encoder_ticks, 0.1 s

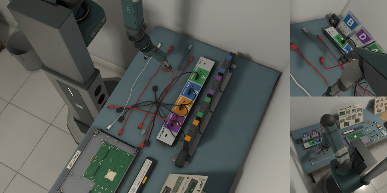R joints 84 41 141 -29 0, 114 -350 102, -2 17 -99, 11 -98 -17, 96, tips 15 -12 123, 21 101 126, 4 106 125. Torso joints 768. Base. Camera -596 -795 1431, 36 27 -89, 48 -87 -7
2999,2518,3649,1717,2048,96,15,-12,123,21,101,126,4,106,125,768,0,0,2048

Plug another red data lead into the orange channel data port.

3000,2519,3648,1717,2049,87,61,27,118,24,122,115,4,121,122,768,0,0,2048
